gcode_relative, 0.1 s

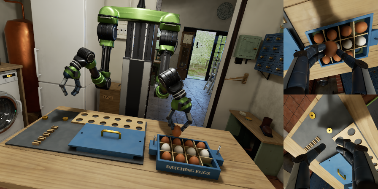R 468 -304 180, 11 -8 -99, -82 56 -14, 25, tips 0 -22 145, 12 20 146, -12 20 146. L 606 302 143, 2 5 -100, 33 94 5, 26, tips 0 22 145, 12 -21 146, -12 -22 147. Base. Camera 1276 152 501, -95 -6 -32, -10 99 12

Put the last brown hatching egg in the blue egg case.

T1 G91 G1 X0.0 Y0.0 Z0.0 A0.0 B0.0 C0.0 S25.3
T2 G91 G1 X16.3 Y21.5 Z-0.6 A0.2 B0.1 C2.9 S11.1
